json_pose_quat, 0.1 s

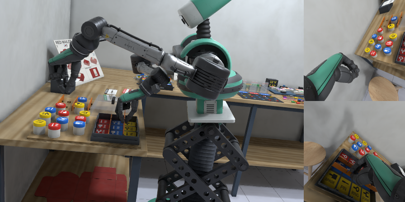R 327 199 877, 8 2 -100, 99 14 8, 0, tips 15 39 124, 24 52 125, 6 53 125, -10 43 56, -22 42 51. L 477 458 1046, 1 0 -100, -90 43 -1, 0, tips 16 -42 124, 24 -51 125, 7 -51 125, -10 -41 60, -22 -40 54. Camera 169 1317 1298, 5 -96 -28, -99 -9 13
{"right": {"position": [0.327, 0.199, 0.877], "rotation": [0.026, 0.653, 0.756, 0.034], "gripper": 0.000, "thumb": [0.015, 0.039, 0.124], "index": [0.024, 0.052, 0.125], "middle": [0.006, 0.053, 0.125], "ring": [-0.010, 0.043, 0.056], "little": [-0.022, 0.042, 0.051]}, "left": {"position": [0.477, 0.458, 1.046], "rotation": [0.006, -0.534, 0.845, -0.002], "gripper": 0.000, "thumb": [0.016, -0.042, 0.124], "index": [0.024, -0.051, 0.125], "middle": [0.007, -0.051, 0.125], "ring": [-0.010, -0.041, 0.060], "little": [-0.022, -0.040, 0.054]}}

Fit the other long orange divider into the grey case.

{"right": {"position": [0.328, 0.198, 0.873], "rotation": [0.027, 0.653, 0.756, 0.038], "thumb": [0.017, 0.052, 0.119], "index": [0.022, 0.046, 0.122], "middle": [0.005, 0.046, 0.122], "ring": [-0.011, 0.043, 0.056]}, "left": {"thumb": [0.016, -0.045, 0.123], "index": [0.023, -0.048, 0.124], "middle": [0.006, -0.049, 0.124], "little": [-0.021, -0.040, 0.054]}}
